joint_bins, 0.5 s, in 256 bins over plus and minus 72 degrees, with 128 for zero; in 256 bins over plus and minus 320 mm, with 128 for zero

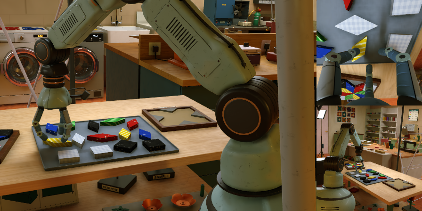R joints 23 33 88 5 51 -114, 487 -216 901, -1 0 -100, 4 100 0, 51, tips 0 -34 147, 29 17 147, -29 17 147. Torso joints 244. Base. Camera 82 788 1314, 10 -95 -29, -99 -11 4

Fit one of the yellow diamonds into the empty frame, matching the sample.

132 134 119 128 132 130 91 128 128 128 128 128 128 128 128 128 128 128 128 128
